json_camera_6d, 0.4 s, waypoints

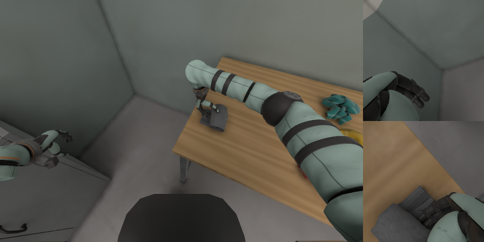R 139 -34 606, 78 58 23, -46 29 84, 39, tips 13 14 105, 18 66 106, 3 66 105. L -394 87 473, -2 47 88, 23 86 -46, 34, tips 13 -16 104, 18 -63 105, 3 -62 105. Base. Head 0 48. Camera 535, 0 -55 -84
{"right": {"position": [0.139, -0.034, 0.606], "rotation": [-0.421, 0.762, -0.492, -0.458, 0.289, 0.840], "gripper": 0.039, "thumb": [0.013, 0.014, 0.105], "index": [0.018, 0.066, 0.106], "middle": [0.003, 0.066, 0.105]}, "left": {"position": [-0.394, 0.087, 0.473], "rotation": [0.974, -0.193, 0.121, 0.227, 0.860, -0.458], "gripper": 0.034, "thumb": [0.013, -0.016, 0.104], "index": [0.018, -0.063, 0.105], "middle": [0.003, -0.062, 0.105]}, "base": [0.000, 0.000, 0.000], "head": [-0.001, 0.839]}

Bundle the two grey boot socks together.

{"right": {"position": [0.143, -0.037, 0.599], "rotation": [-0.422, 0.761, -0.492, -0.457, 0.290, 0.841], "gripper": 0.041, "thumb": [0.013, 0.013, 0.105], "index": [0.018, 0.066, 0.106], "middle": [0.003, 0.066, 0.105]}, "left": {"position": [-0.394, 0.087, 0.473], "rotation": [0.974, -0.193, 0.121, 0.227, 0.860, -0.458], "gripper": 0.034, "thumb": [0.013, -0.016, 0.104], "index": [0.018, -0.063, 0.105], "middle": [0.003, -0.063, 0.106]}, "base": [0.000, 0.000, 0.000], "head": [-0.002, 0.839]}
